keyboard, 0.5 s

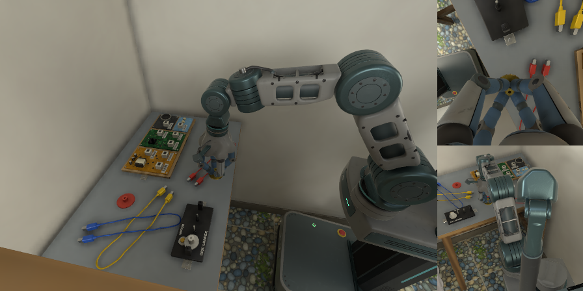R 7 500 438, 0 100 0, -25 0 97, 9, tips 0 -14 156, 13 0 157, 0 14 157, -15 0 157. Base. Camera 596, 2 67 74, 100 -3 0

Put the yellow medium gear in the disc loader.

> a41 r9 s112 q14 j1 x9
